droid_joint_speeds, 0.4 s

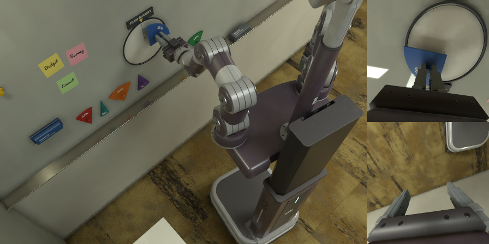R joints 49 40 41 86 0 13 -49, 296 -459 860, 0 0 -100, 0 100 0, 94. L joints -6 -8 78 84 19 -66 -7, 565 200 1175, 98 20 0, -20 98 -2, 13. Torso joints 803. Base. Camera -430 583 2237, 47 -21 -86, -49 -87 -6

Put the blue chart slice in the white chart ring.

[0.00, 0.00, 0.00, 0.01, 0.01, 0.00, -0.01, 0.00, 0.02, 0.06, -0.02, -0.06, -0.02, 0.03, 0.00, 0.93, 0.000, 0.000, 0.000, 0.000]
